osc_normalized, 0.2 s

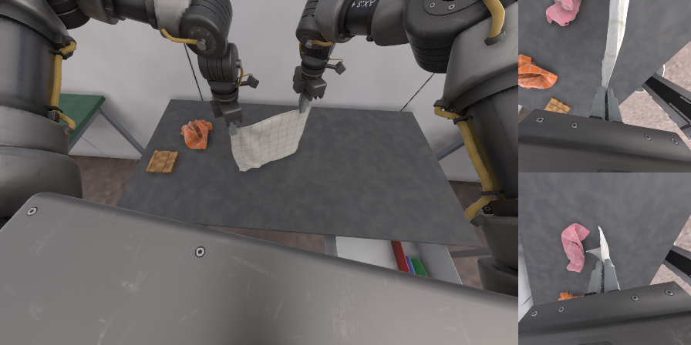R 635 -29 1109, 0 0 -100, -83 -55 0, 2. L 486 180 1109, 0 -1 -100, -83 -56 0, 2. Base. Head 12 60. Camera 116 15 1523, 49 10 -87, 21 -98 0

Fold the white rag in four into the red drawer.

[0.004, 0.003, 0.001, 0.000, 0.000, 0.000, 1.00, 0.000, 0.000, 0.000, 0.000, 0.000, 0.000, 0.99, 0.000, 0.000, 0.000, 0.000, 0.000]
